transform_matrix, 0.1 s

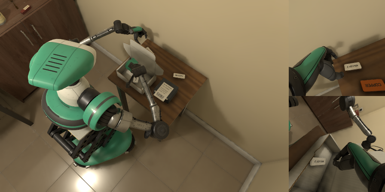R 428 -81 891, 43 1 -90, -1 100 0, 0, tips 15 39 125, 17 50 125, 7 44 69, -10 41 61, -21 40 55. L 655 46 867, 7 -41 -91, -100 3 -9, 36, tips 15 -12 125, 15 -82 125, 6 -44 74, -10 -40 66, -21 -39 60. Base. Camera -41 -565 1998, 30 26 -92, 64 -76 0
right matrix: -0.904 -0.006 0.428 0.428 -0.004 1.000 0.007 -0.081 -0.428 0.005 -0.904 0.891; gripper: 0.000; thumb: 0.015 0.039 0.125; index: 0.017 0.050 0.125; middle: 0.007 0.044 0.069; ring: -0.010 0.041 0.061; little: -0.021 0.040 0.055
left matrix: -0.069 -0.995 0.072 0.655 -0.912 0.033 -0.409 0.046 0.405 -0.094 -0.910 0.867; gripper: 0.036; thumb: 0.015 -0.012 0.125; index: 0.015 -0.082 0.125; middle: 0.006 -0.044 0.074; ring: -0.010 -0.040 0.066; little: -0.021 -0.039 0.060
base: 0.000 0.000 0.000

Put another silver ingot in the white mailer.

right matrix: -0.904 -0.006 0.428 0.428 -0.003 1.000 0.007 -0.082 -0.428 0.005 -0.904 0.891; thumb: 0.015 0.042 0.124; index: 0.017 0.051 0.125; middle: 0.007 0.044 0.070; ring: -0.010 0.041 0.063
left matrix: -0.177 -0.983 -0.051 0.656 -0.911 0.183 -0.371 0.009 0.374 -0.019 -0.927 0.851; index: 0.015 -0.081 0.125
